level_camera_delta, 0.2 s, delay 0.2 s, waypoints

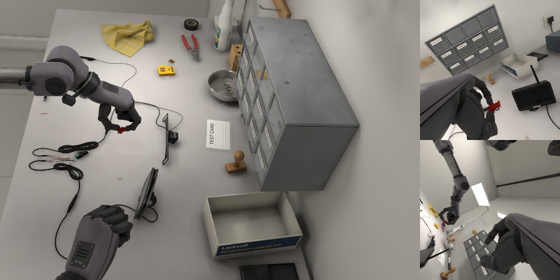R -73 669 401, 53 49 70, -11 -77 63, 11, tips 15 28 125, 22 64 125, 5 44 74, -11 40 66, -27 38 60. L -120 776 739, 19 97 -15, -97 17 -15, 5, tips 15 -31 108, 22 -58 110, 5 -45 63, -12 -42 56, -28 -40 51. Base. Camera 934, 10 72 68, 99 -14 0

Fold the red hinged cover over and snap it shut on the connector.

R502502504501502500499t500501499i500500500m500500499r500500500l500500500 L530460410474535479495t502490496i499509495m500500500r500500500l500501501 B500499500
